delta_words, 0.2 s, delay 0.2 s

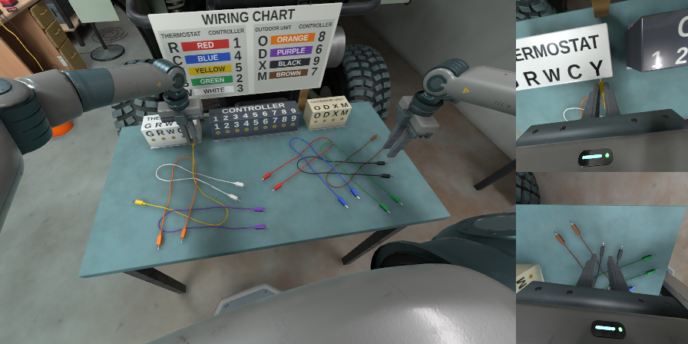R 443 549 478, 0 100 0, 2 0 -100, 27. L -241 583 552, 0 100 3, 99 0 15, 11. Base. Camera 630, 0 82 58, 100 0 0

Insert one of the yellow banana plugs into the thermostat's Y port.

R right 0 L left 1 up 1 away 13 close 11
